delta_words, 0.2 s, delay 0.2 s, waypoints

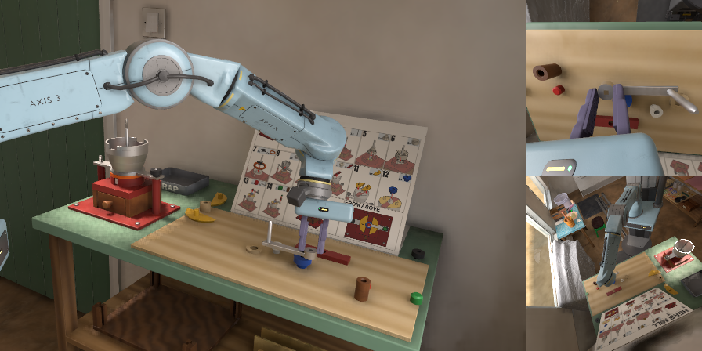R 105 357 722, -8 94 -34, -97 0 23, 22. Base. Camera 429, 2 30 95, 100 -7 0

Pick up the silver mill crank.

R right 16 down 12 near 13 ccw 29 close 22 B500500500
